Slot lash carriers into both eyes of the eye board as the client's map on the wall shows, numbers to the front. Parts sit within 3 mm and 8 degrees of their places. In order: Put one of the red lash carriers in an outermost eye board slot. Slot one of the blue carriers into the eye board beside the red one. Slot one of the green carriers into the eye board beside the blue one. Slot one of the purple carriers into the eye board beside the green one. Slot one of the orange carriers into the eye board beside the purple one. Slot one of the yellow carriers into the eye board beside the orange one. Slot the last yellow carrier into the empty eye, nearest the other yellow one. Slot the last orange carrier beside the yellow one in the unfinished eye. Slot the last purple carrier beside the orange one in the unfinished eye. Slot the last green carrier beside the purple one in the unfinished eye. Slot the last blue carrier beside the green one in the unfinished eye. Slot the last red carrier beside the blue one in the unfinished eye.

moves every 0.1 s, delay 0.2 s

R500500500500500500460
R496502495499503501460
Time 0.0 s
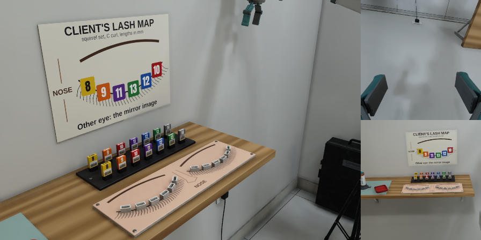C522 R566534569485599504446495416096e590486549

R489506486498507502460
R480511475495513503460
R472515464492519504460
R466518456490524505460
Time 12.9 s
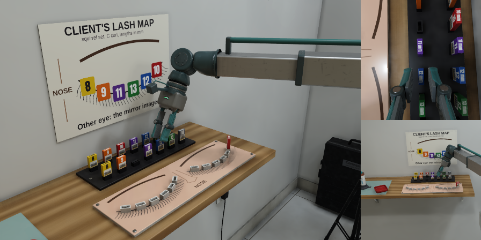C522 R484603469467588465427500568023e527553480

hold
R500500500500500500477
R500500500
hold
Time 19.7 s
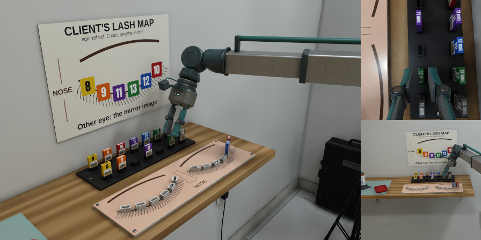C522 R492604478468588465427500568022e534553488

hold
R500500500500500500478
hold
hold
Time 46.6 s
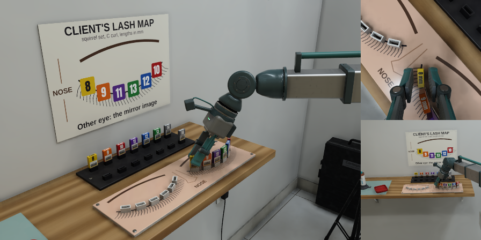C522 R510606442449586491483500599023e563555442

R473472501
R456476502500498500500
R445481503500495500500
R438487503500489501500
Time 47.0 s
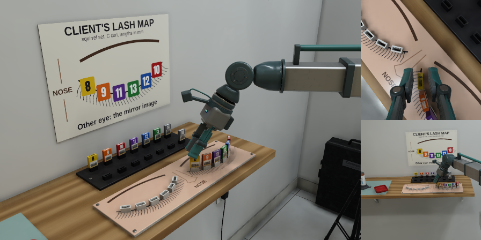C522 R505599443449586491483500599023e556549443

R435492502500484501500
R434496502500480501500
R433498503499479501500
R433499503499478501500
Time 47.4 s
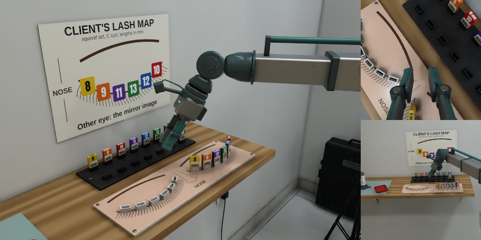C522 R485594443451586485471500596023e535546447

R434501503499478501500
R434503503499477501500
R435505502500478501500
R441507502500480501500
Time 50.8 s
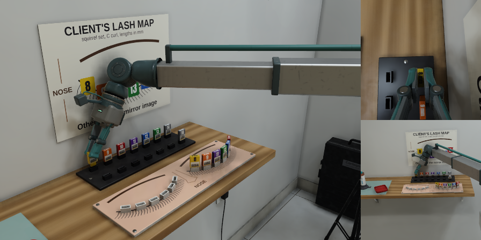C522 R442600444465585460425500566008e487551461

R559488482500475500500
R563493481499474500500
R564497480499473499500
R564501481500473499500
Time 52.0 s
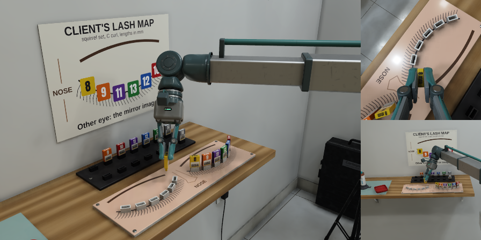C522 R493598429494585447400500510008e522550454

hold
hold
hold
R500504500
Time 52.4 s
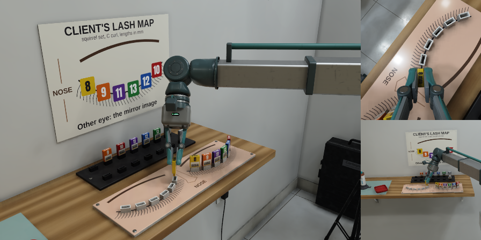C522 R496600429495585447400500510008e523552453

R500508500
R500511500
R500512500
R500512500
R500512500
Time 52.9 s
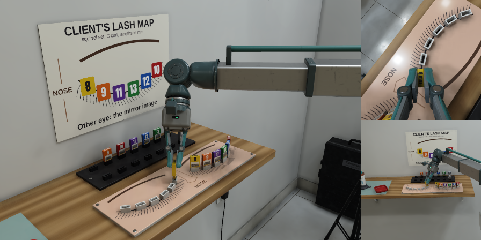C522 R496603429495585447400500510008e523554453

hold
R500505500
hold
hold
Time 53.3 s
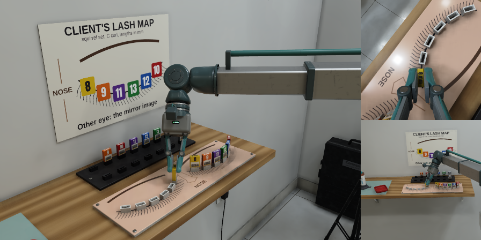C522 R496606429494585447400500510008e523556453

R500503500500500499514
hold
hold
hold
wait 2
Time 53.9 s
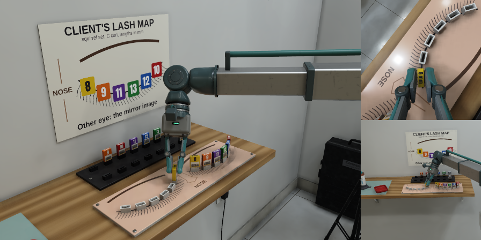C522 R496607429495585447400500510022e523557453

R500494500
R500484500
R498469501
R493456504
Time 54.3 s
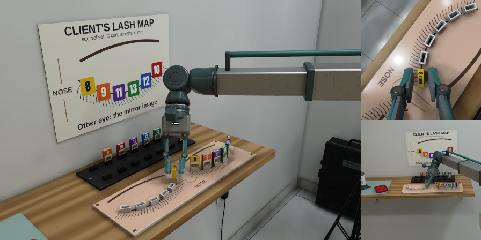C522 R496606429495585447400500510022e523556453

R483449509500503500500
R470447516500510500500
R456454523500517500500
R444465529500522500500
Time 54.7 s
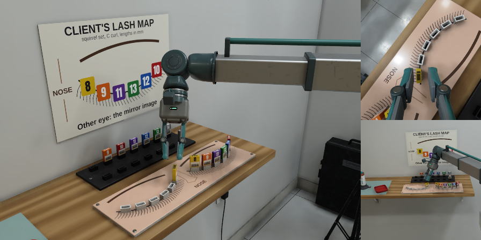C522 R493592430494585447401500511022e519543455

R437480533500525500500
R433494536500526500500
R433508536500527500500
R435520535500527500500
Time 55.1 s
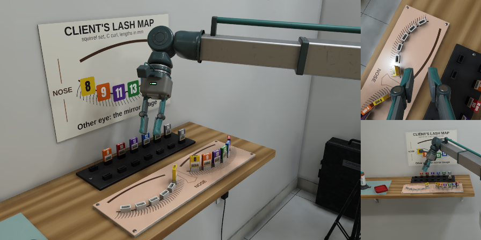C522 R475582439483585450406501534022e508535462

R443529531501525501500
R454536525501521501500
R468537518501516501500
R481534511
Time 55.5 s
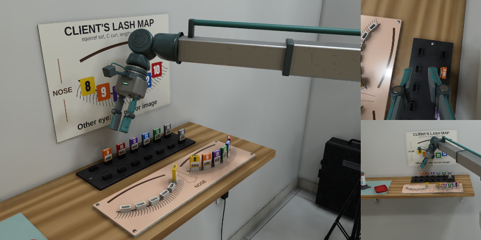C522 R455588450469585457419501559022e496541468

R490525505500505500500
R496514502
hold
hold
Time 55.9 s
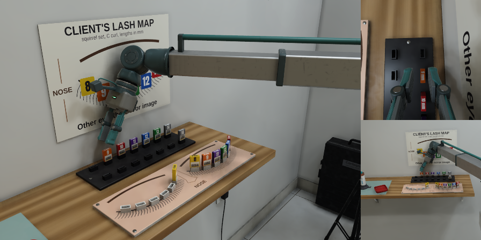C522 R448598453465585461426500568022e493549469

hold
hold
R500510500
R500519500
R500522500
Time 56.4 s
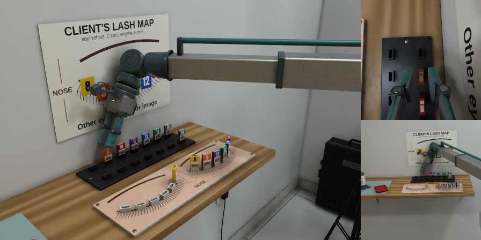C522 R448599454465585461427500568022e493550469

R500518500
R500511500
hold
hold
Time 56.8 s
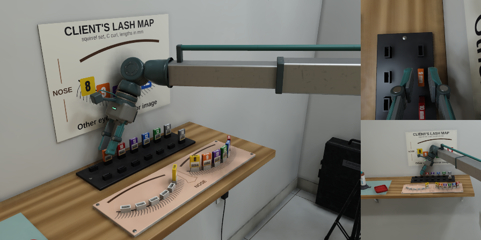C522 R448605454465585461427500568022e493556469

R500500500500500500478
R500500500
hold
hold
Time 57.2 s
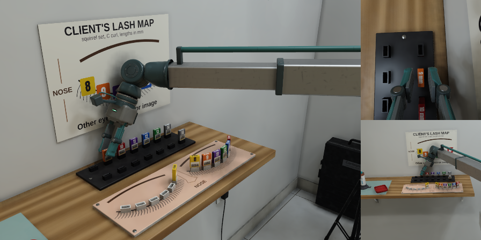C522 R448606454465585461427500568015e493556469

hold
hold
R500499500
R500491500
R501482499
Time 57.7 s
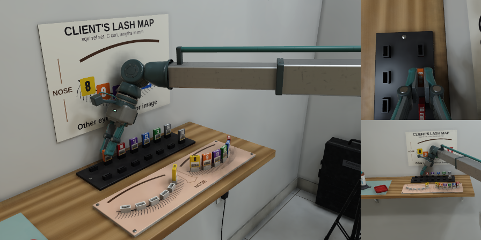C522 R448606454465585461427500568008e493556469

R509474493500498500500
R519471485500494500500
R532473476500490500500
R542478468500487500500
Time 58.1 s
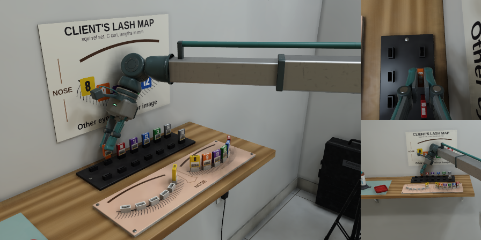C522 R450599452465585461425500566008e494550468

R549485463500485500500
R551491461500484500500
R553495460500483500500
R554498460500483500500
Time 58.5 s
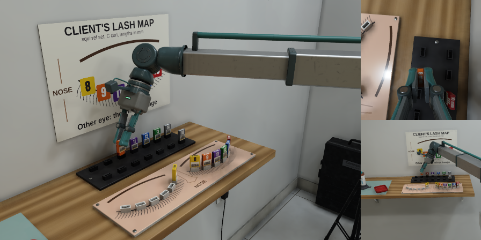C522 R465593441471585456416500554008e505545460

R554503460500484500500
R552507461499486500500
R547512466
R540516473
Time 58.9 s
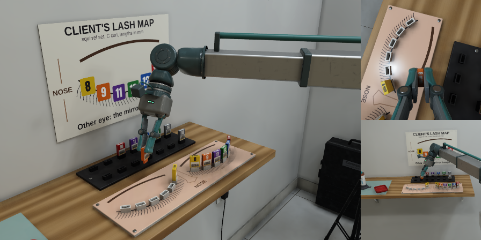C522 R482593428479585452408499539008e518545451

R529518480500498499500
R519518487
R510513493
hold
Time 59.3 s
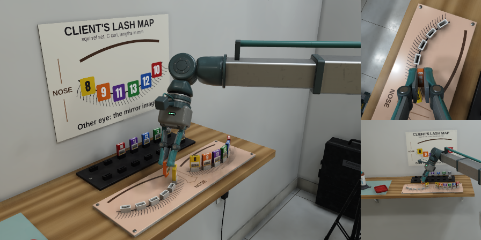C522 R493599421482585451406500535008e528550445

hold
R501500500
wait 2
R500504501
R500508501
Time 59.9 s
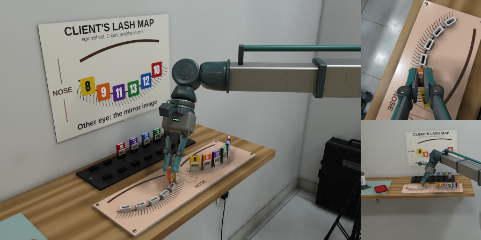C522 R494600420482585451406500535008e529551444

R500511501
R500512500
R500512500
R500512500
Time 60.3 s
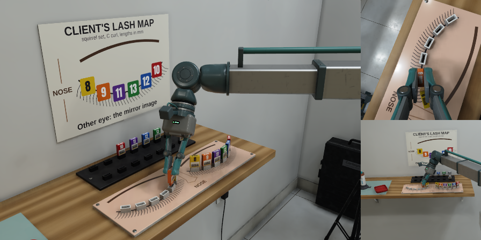C522 R494603421482585451406500535008e529554444

hold
hold
hold
R500502500500500500514
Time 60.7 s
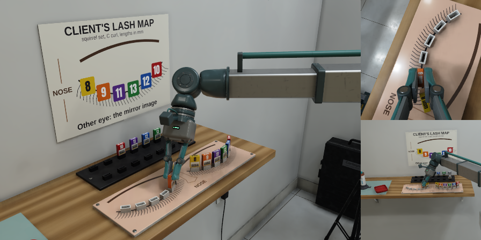C522 R494606421482585451406500535008e529556444

hold
hold
hold
hold
R500500500
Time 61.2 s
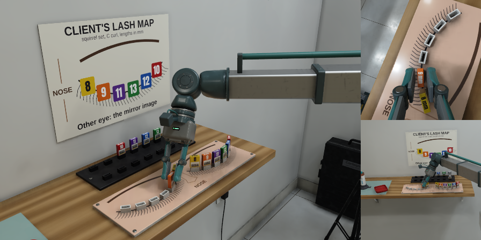C522 R494606421482585451406500535022e529557444

R500495500
R500484500
R498470503
R496458508
R489453519
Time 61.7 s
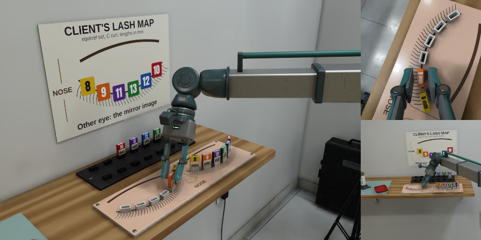C522 R494604421482585451406500535022e529553444

R481453533500501500500
R473463547500505500500
R467475557500510500500
R464490563501514500500
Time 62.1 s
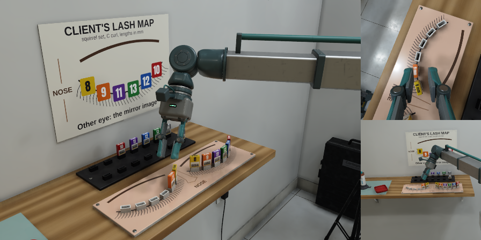C522 R490589427482585451406500535022e524540452

R463500565501517500500
R463510566501518500500
R463518565501518499500
R466523560501517500500
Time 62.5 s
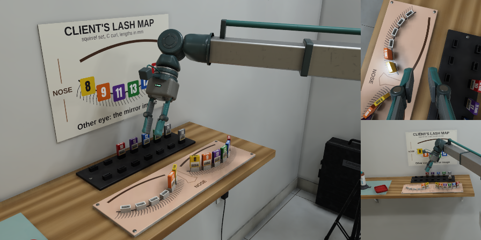C522 R479586447475585455413500549022e516538468

R470526552501515500500
R477526540501512500500
R484524528501508500500
R491519517
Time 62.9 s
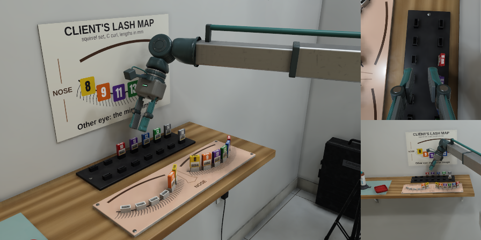C522 R468593465467586461423500564022e509545481

R496512509500502500500
hold
hold
hold
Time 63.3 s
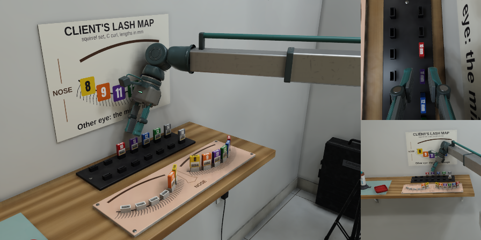C522 R465598471466586463427500568022e508549484

hold
R500509499
R500518499
R499522499
R499518500
